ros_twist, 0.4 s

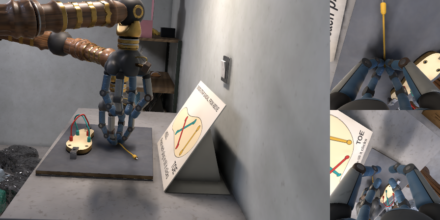R 833 -218 211, 0 0 -100, -97 26 0, 38, tips 0 -29 179, 28 0 179, 0 29 179, -29 0 179. L 792 19 44, 0 0 -100, -25 -97 0, 8, tips 0 13 178, 14 -1 179, 1 -15 178, -14 1 178. Camera 886 -1251 468, 6 97 -23, 100 -4 7

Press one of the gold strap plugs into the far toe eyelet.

right_twist: {linear: {x: -0.001, y: 0.000, z: 0.001}, angular: {x: 0.00, y: 0.00, z: 0.00}}
right_gripper: {position: 0.037}
right_thumb: {thumb_x: 0.000, thumb_y: 0.000, thumb_z: 0.000}
right_index: {index_x: 0.000, index_y: 0.000, index_z: 0.000}
right_middle: {middle_x: 0.000, middle_y: 0.000, middle_z: 0.000}
right_ring: {ring_x: 0.000, ring_y: 0.000, ring_z: 0.000}
left_twist: {linear: {x: 0.008, y: -0.015, z: 0.149}, angular: {x: -0.19, y: -0.11, z: 0.00}}
left_gripper: {position: 0.000}
left_thumb: {thumb_x: 0.000, thumb_y: 0.002, thumb_z: 0.003}
left_index: {index_x: 0.004, index_y: 0.001, index_z: 0.003}
left_middle: {middle_x: 0.000, middle_y: -0.003, middle_z: 0.002}
left_ring: {ring_x: -0.003, ring_y: 0.000, ring_z: 0.002}
